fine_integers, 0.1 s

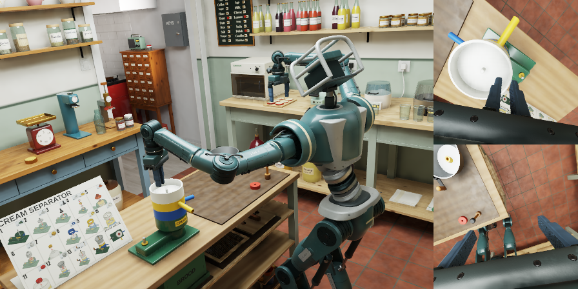R 476 -203 397, 0 0 -100, 0 -100 0, 110. L 322 649 278, 0 0 -100, -53 85 0, 15. Base. Camera -813 1235 870, 74 -57 -35, -63 -77 -10
47584,-20322,39705,-31411,12,-6,11000,32217,64919,27758,-8591,30185,-64,1527,0,0,0

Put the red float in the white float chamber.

47590,-20288,39714,-31411,10,-6,11000,32336,64236,27981,-8325,30292,0,1527,-6,-8,-1
